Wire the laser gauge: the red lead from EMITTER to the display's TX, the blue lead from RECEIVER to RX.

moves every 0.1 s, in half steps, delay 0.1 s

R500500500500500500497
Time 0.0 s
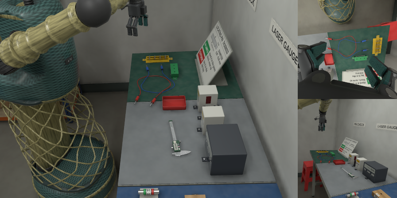C538 R475666604499600500540500591112e448592489

R501508496500504500500
R506520487500512500493
R511540474500526500500
R515560462500542500492
R519578449500554500500
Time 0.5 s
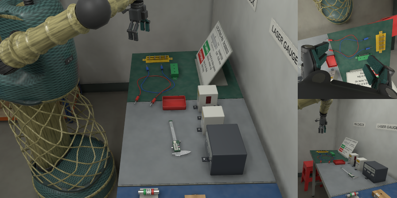C538 R476672600499600500553500585101e447593487

R523588443500564500492
R524594438500570498500
R524596438500570498492
R524596438500570498500
R524594440500570500493
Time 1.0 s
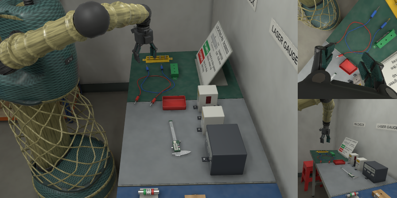C538 R483697584500600500592500539079e447597479

R524592440500568500500
R525590442500566498496
R521582447500560498500
R516568455500550498500
R514552466500538498500
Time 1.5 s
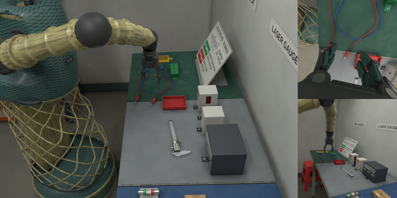C538 R489721569500600500598500479067e448604474

R511540474500526500500
R508528483500516500500
R504520487500508500500
R503512492
hold
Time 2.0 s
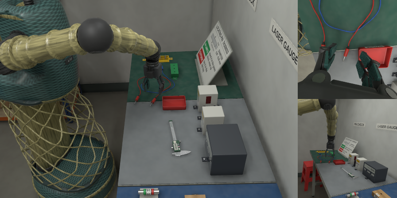C538 R491730564500600500592500461067e449608472

hold
R500500500
hold
R500504500500500500476
R498516502500502500500
R498532502500504500462
R498548502
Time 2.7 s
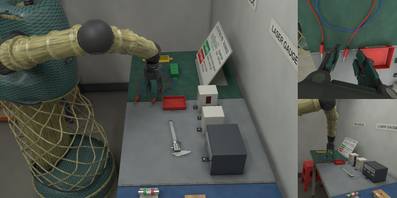C538 R491733563500600500592500461033e449609472

R498556500500502500500
R500548500500502498500
R500534500
R500518500
R500508500
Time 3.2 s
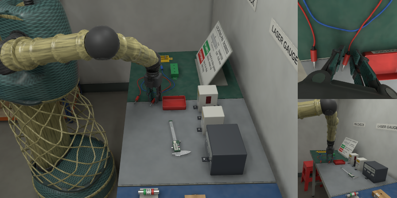C538 R491744563500600500591500459027e453616475

hold
R500500500500500500473
hold
hold
hold
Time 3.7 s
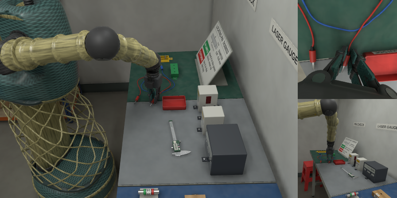C538 R491745563500600500591500459013e453616475

hold
hold
R504484503
R509466505500498500500
R515452506500484500500
R521450505500468500500
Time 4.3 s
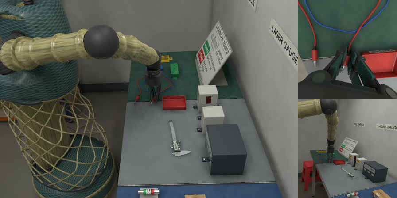C538 R493740564500600500592500461013e452615475

R527452508498446500500
R530456510498428500500
R534460514498420500500
R538464513498418502500
R542470515498416500500
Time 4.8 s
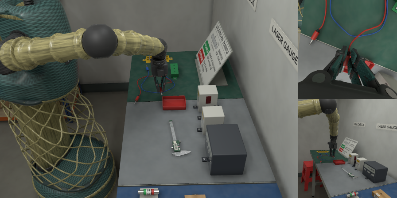C538 R501728567500600500598500519013e451614473

R547474516500416500500
R547478516500418500500
R548480516500418500500
R551484518500416498500
R551488517498418498500
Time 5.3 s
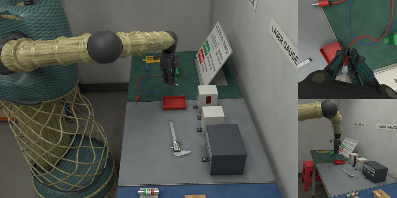C538 R513721571500600500557500582013e454620476

R547490516498424498500
R540492515500436498500
R530494510500456498500
R521496505500476498500
R511498505500490500500
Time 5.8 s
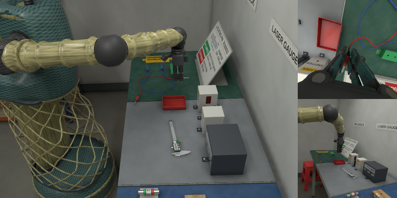C538 R524719574501600500504500600013e458626481

R506498503500496500500
hold
hold
hold
R498506486
R500516468
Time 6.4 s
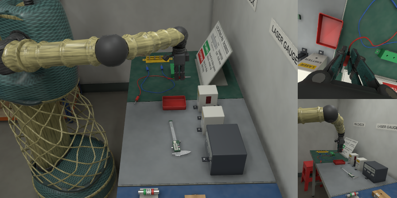C538 R525719575501600500501500600013e458627482

R501526445
R501534429
R499540417
R499540415
R500534427
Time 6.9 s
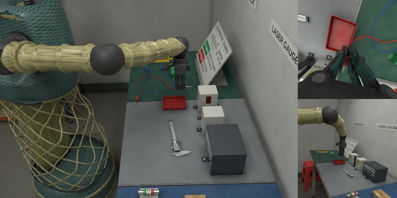C538 R525727560501600500501500600013e455630471

R505530443
R509526460
R513522474
R514518486
R511512494
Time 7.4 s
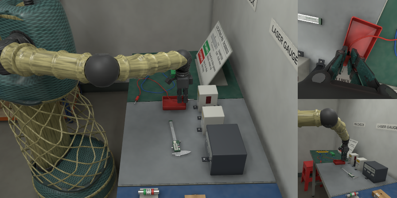C538 R527735546501600500501500600013e451635463

R506506499
R502502500
R502502500
hold
hold
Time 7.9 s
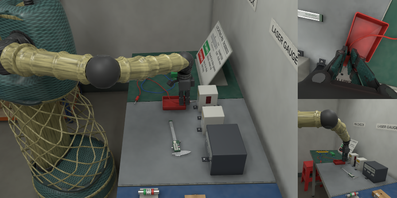C538 R529737545501600500501500600013e452636463

hold
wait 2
R504500503
R511498505
R515498504
R516500502
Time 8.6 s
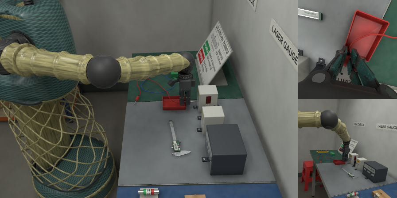C538 R530737545501600500501500600013e452637464

R514500500
R512500498
R508498499500498500500
hold
hold
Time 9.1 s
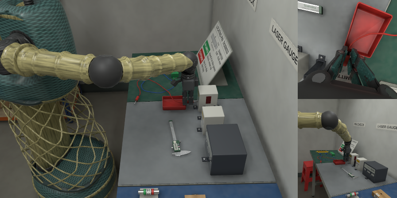C538 R533737545500600500501500600013e453638466

R508498501
R516498500
R520498501
R522498501
R522498501
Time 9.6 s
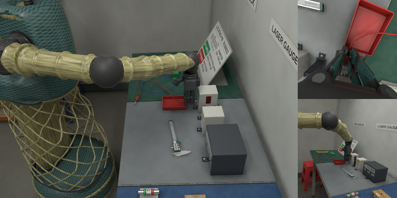C538 R536737545500600500501500600013e454639468

R526498501
R530500500
R526500499
hold
hold
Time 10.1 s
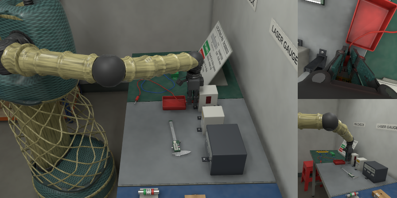C538 R539737545499600500501500600013e456640470

R508498499
R500500500
R498498500
R498498500
hold
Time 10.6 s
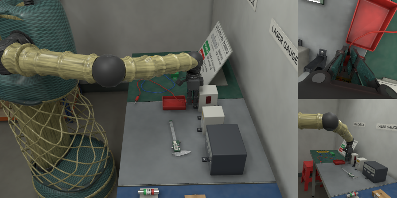C538 R539737545500600500501500600013e455640469

hold
R498498500500500498517
hold
hold
R500500500500500500500
hold
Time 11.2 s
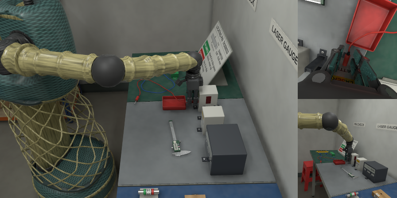C538 R539737545501600500501500600030e455639469

hold
hold
R494482503
R488462504
R479444509500502500500
R470436518500508500503
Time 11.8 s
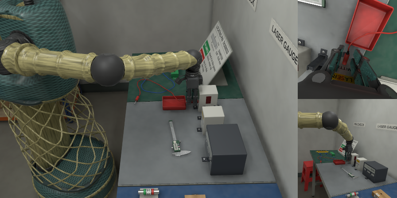C538 R538733545501600500501500600030e454637468

R466442531500526500500
R463454541500548500505
R462472551500568502500e503456526
R465484555502580502500
R467494557502584500500
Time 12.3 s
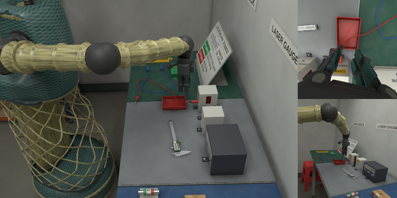C538 R529720554501600500534500594035e453625470

R469500555502586500505
R469502557502584500500
R469504555500584500503
R469504557500586500500
R469502557502586500500e509466549
